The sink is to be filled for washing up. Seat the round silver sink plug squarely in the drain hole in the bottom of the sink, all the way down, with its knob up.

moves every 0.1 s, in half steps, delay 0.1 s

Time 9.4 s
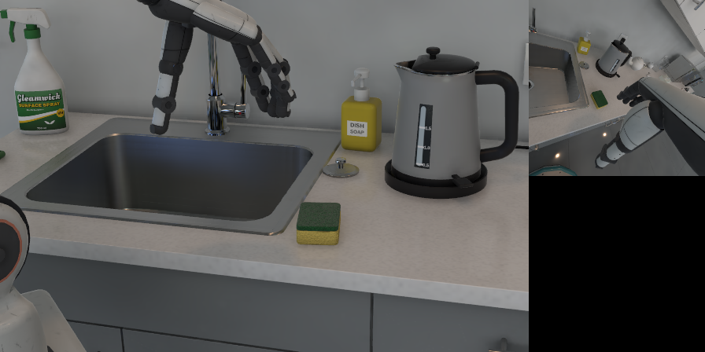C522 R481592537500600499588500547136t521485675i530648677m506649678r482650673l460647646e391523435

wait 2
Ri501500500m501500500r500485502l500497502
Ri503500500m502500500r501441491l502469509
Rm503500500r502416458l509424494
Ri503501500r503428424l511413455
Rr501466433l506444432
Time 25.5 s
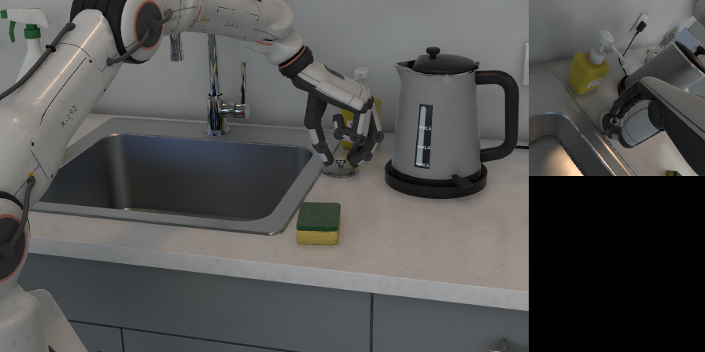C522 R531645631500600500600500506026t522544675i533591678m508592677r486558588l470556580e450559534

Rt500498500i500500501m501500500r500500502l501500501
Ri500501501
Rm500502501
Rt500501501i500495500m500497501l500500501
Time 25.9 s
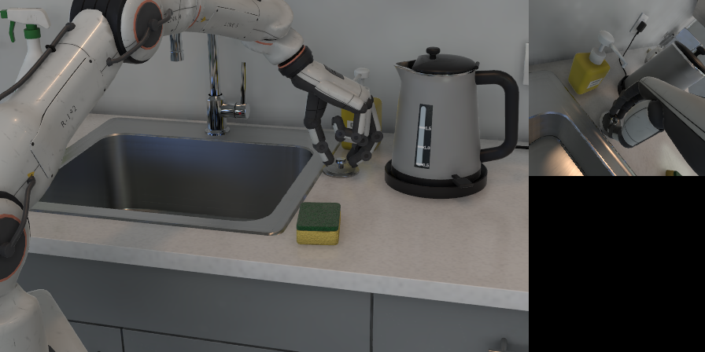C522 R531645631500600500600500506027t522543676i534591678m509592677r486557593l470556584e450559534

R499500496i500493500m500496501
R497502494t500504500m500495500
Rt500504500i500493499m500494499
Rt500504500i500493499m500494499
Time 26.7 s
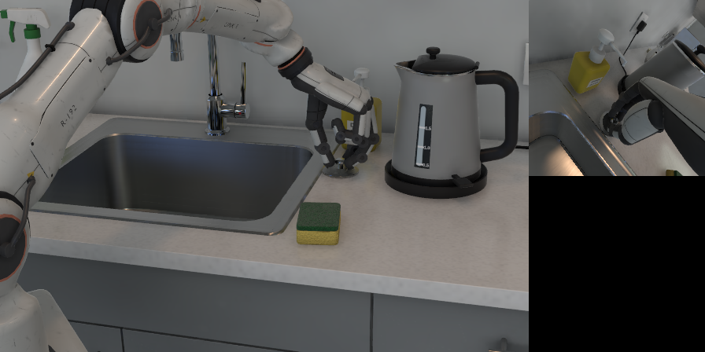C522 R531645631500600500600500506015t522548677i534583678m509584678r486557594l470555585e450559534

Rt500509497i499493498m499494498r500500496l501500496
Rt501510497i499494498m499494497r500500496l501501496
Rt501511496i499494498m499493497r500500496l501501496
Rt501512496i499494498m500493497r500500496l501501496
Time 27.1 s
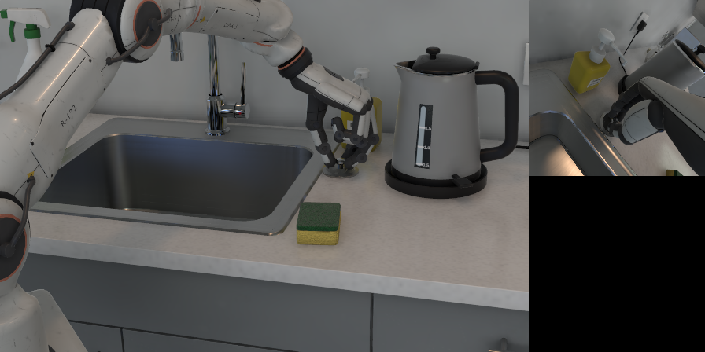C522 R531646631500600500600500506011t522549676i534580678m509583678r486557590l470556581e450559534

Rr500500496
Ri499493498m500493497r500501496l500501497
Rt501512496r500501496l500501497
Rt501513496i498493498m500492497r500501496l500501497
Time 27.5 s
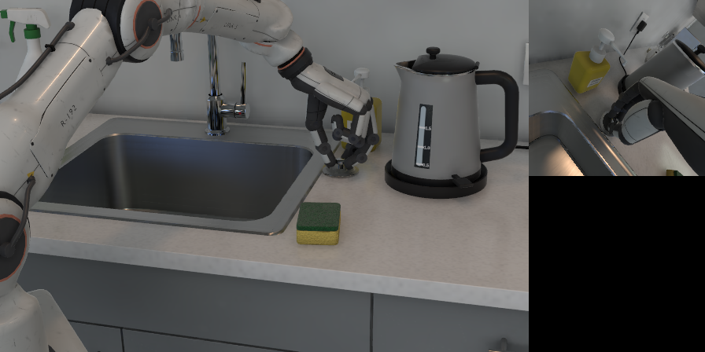C522 R531646631500600500600500506011t522550676i534580678m509583677r486557586l470557577e450559534

R495484495500498500500r499501496l500501497
R488466487500494500500t501514496l500501497
R473448475502488500500t501516495i498492497m499491496r499502498l500501498
R454442460500482500500l500501499
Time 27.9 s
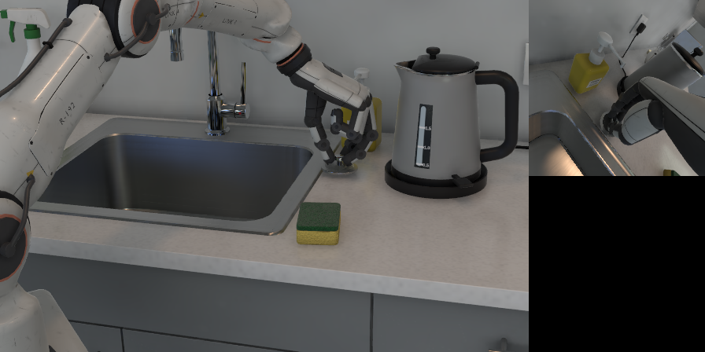C522 R530642630500600500600500508010t522550676i534580678m509583677r486558581l469559573e449555532

R437444450500480500500t501516495r500502499
R426454447500480500500t501516495r500502499
R419472452498480500500
R412488457498480502500
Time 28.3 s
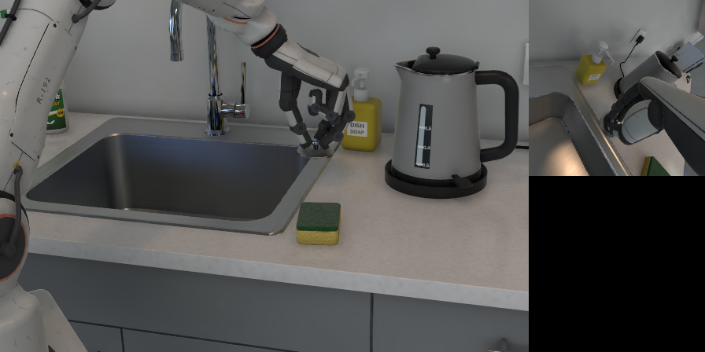C522 R517631621501600501597499523009t522550676i533578677m508583677r486560580l469560572e441536519

R407510470498478502500
R407528482498478502500
R413546499498480502500
R419556513500480502500
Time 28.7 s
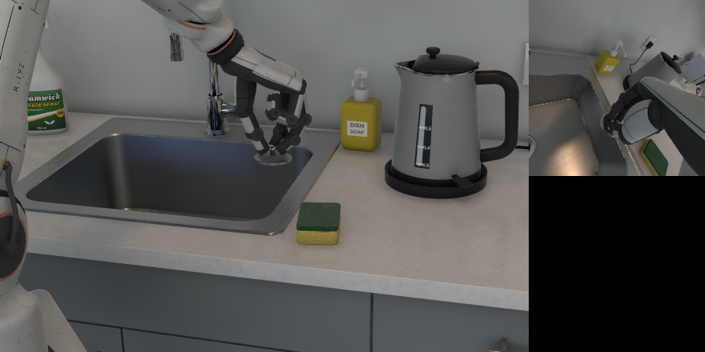C522 R497633614501600500592499538009t522551676i533578677m508583677r486561579l469560572e432527509

R428564524500480502500
R435568529500480502500
R444570534500478502500
R447576539500478502500
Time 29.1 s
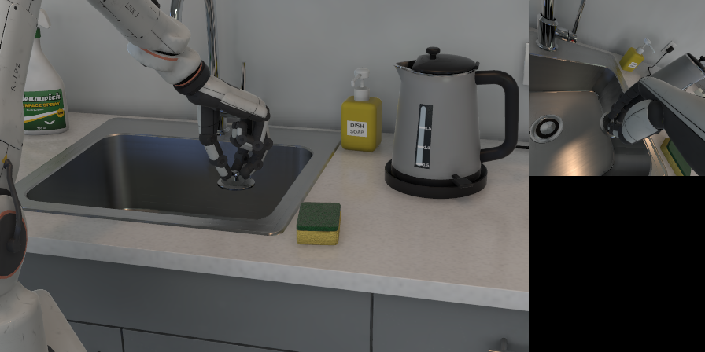C522 R481647619501600500585500552009t522551676i533578677m508583677r486561579l469560572e429529513

R453574541502480500500
R457570542502480500500
R465558537502484502500
R477542525502488502500
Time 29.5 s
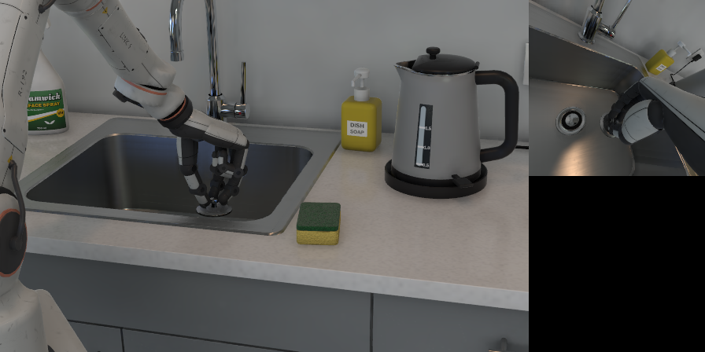C522 R470663629501600499576500565009t522551676i533578677m508583677r486561579l469560572e428536523

R488520514t499516495i499495498m500490496
hold
hold
hold
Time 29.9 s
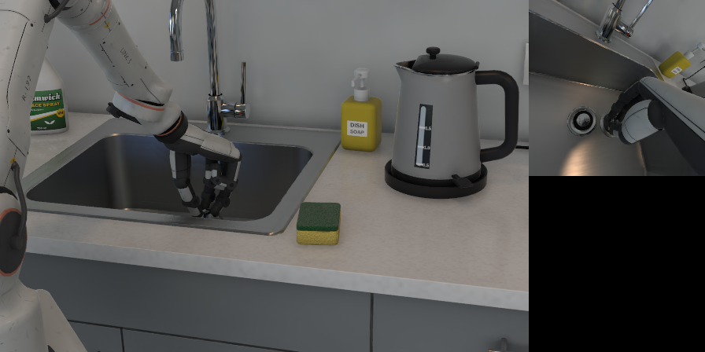C522 R466670633500600500572500569008t522551676i533578677m508583678r486561579l469560572e428540527

hold
hold
R482506515
R464516531
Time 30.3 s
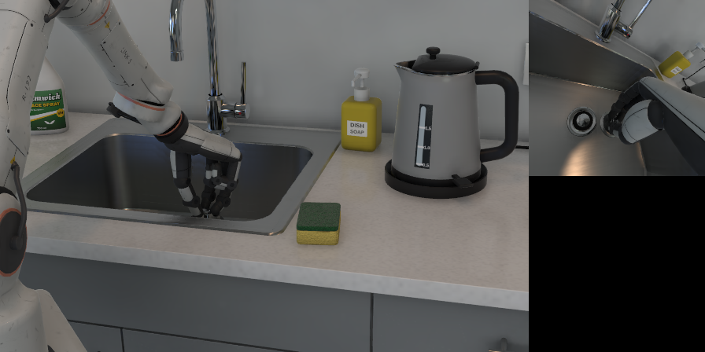C522 R466670633500600500572500569008t521551676i534578677m508583678r486561579l469560572e428540527

R453530541
R455538538
R467546527
R480546515
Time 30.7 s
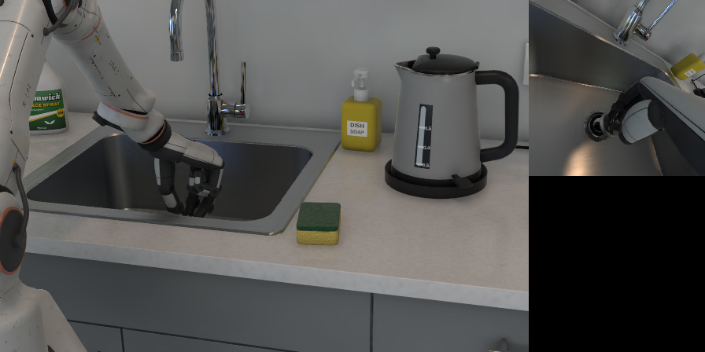C522 R457677642500600499572501569008t521551676i534578677m508583678r486561579l469560572e425547534

R493540505
R498530502
R500524498
R500520498
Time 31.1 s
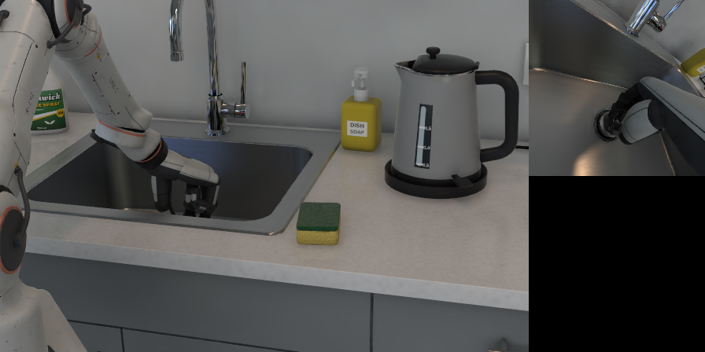C522 R455686643500600500572500569008t521551676i534578677m508583678r486561579l469560572e424553539

R500516498
R499522496
R499532496
R499538496t502516494i499494498m500492497
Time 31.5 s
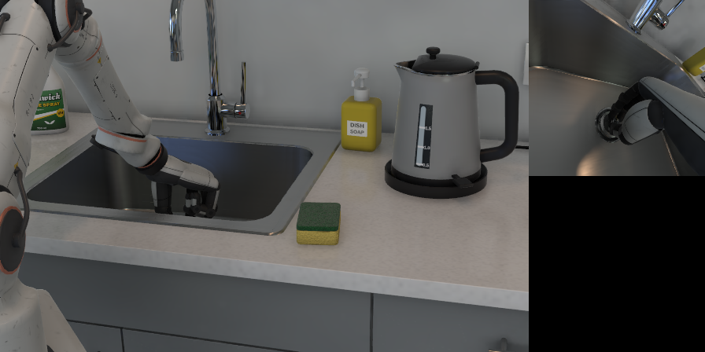C522 R455688643500600501572500569008t521550676i533577677m508582677r486561579l469560572e424555540

R499546496
R499554496
R499556494
hold
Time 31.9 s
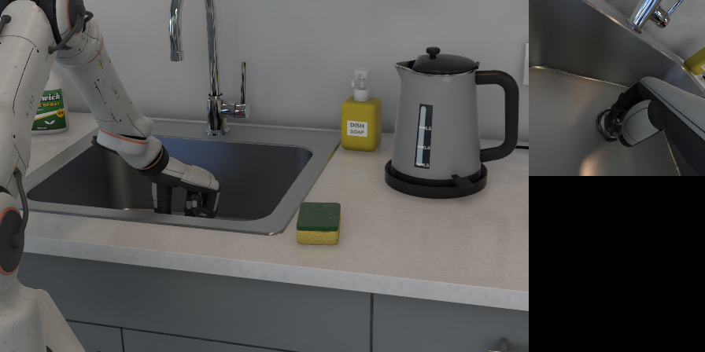C522 R455689644499600501572500569008t521549675i533575676m508582676r486561579l469560572e425556540

hold
R499528494t502512498i499498500m500495499
R499506494t502509499i499500500m500496500
R499494496t501506500i499501501m501497500
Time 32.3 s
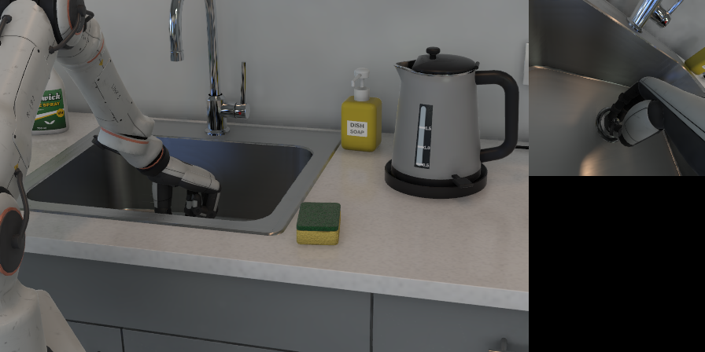C522 R455689644499600500572501569008t521550675i533576677m508582677r486561579l469560572e425556540

R499490496t501504499i500501500m501497499
R499490496t500503499m501497499r500500501l501499501
Rt500502500m500497499r500499503l501499502
Rt499501500i499500500m500497499r500499504l501498503
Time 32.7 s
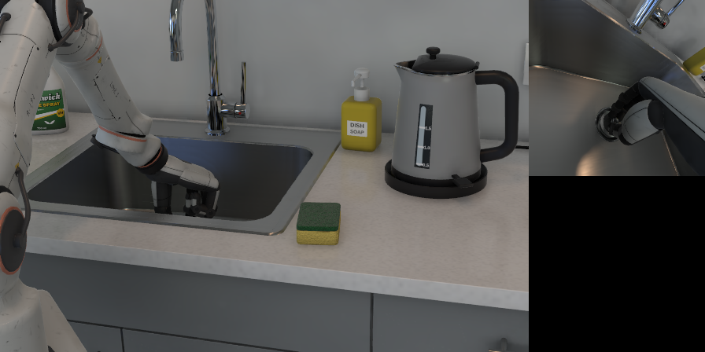C522 R455688643500600500572500569011t522549676i534579678m509584678r486561580l469559573e424555539

Rm500498499r500499504l501499504
R500494498t500501500l501499502
R500490498i500499500m500499500r500500499l500501499
R499484496t501500500i501500500m500501500r500501497
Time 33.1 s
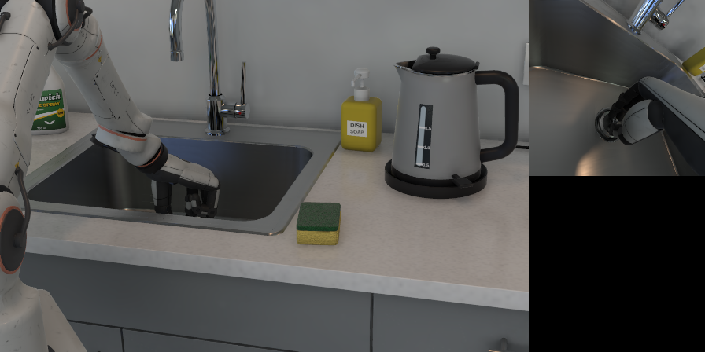C522 R455687643500600500572500569013t521548677i533580678m509585678r486559584l469558576e424554539

R501470494t500499500i501501500l500501498
R505454489t500498499i500502499m500502499r500500499
R515432476t500495500i500508500m500504500r500499502l500499502
R524414465t500490500i500513500m500509500l500500504
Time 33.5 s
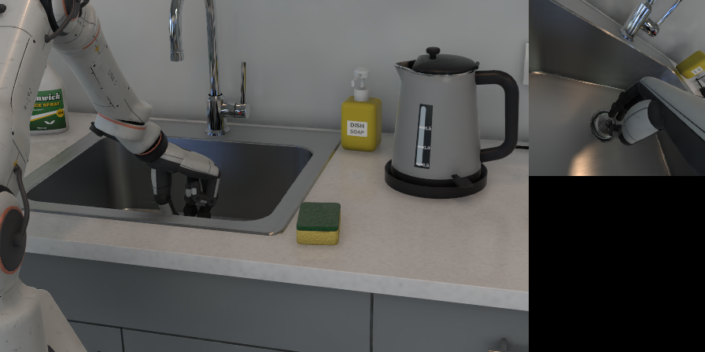C522 R456680642500600500572500569015t522547676i534581678m509586678r486560582l469559574e424550537

R532410453t500485501i500517501m500514500r500496505l501498507
R535416447t500482500i500518500m500517499r500496506
R537416447i500514500m500513500l500499503
R536418449r500500503l500500502
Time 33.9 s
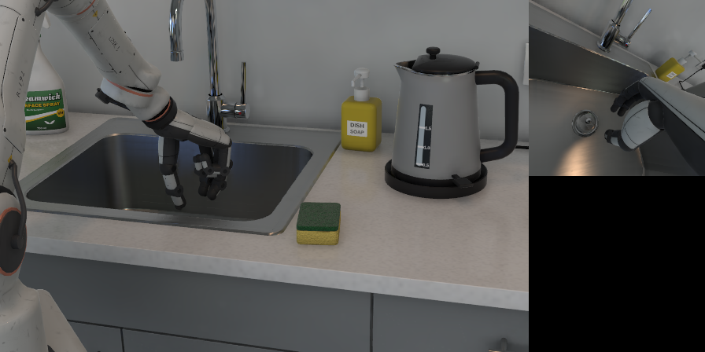C522 R463660632500600501572499569051t522530677i534602678m509603678r486556588l469556581e426537524

R527432460r500500503l500500502
R516452472l501499503
R506476487r500501502
R503490494r500501502
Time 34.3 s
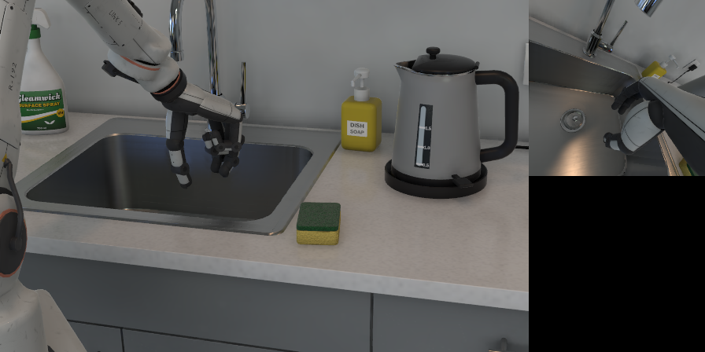C522 R468648625500600501572500569060t522525676i534607678m509607678r486555592l469556584e426528513

hold
Rr500501501
hold
hold
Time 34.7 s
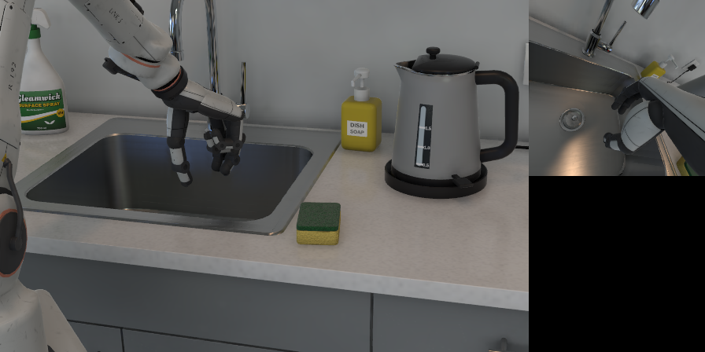C522 R468647625500600500572500569060t522525676i534607678m509607678r486557593l470556584e426528512

hold
hold
hold
hold
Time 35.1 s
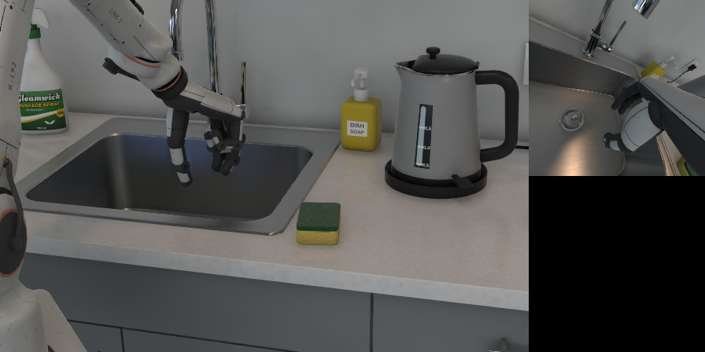C522 R468647625500600500572500569060t522525676i534607678m509607678r486557593l470556584e426528512

hold
hold
hold
hold
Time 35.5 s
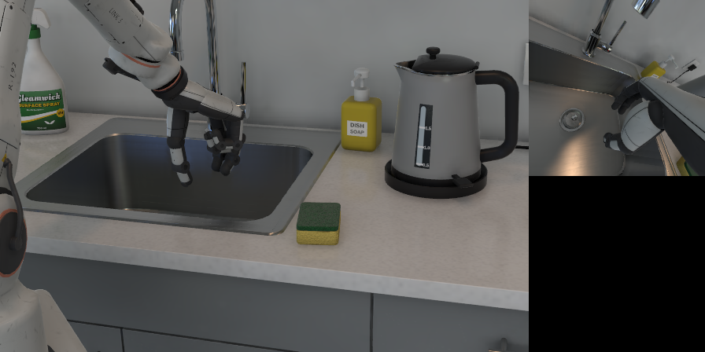C522 R468647625500600500572500569060t522525676i534607678m509607678r486557593l470556584e426528512

done
